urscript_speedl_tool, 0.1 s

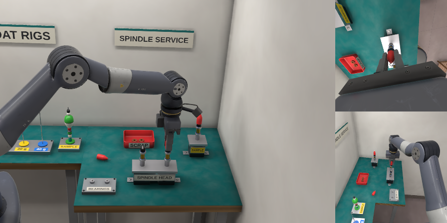R 46 772 1195, -2 100 0, 17 0 -99, 19. Base. Camera 921, 3 48 88, 100 -6 0

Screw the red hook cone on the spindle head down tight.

speedl(in_tool([0.000, -0.001, 0.000, -0.06, 0.04, 1.93]), a=5)
rq_move(255)
set_base([0.000, 0.000, 0.00])
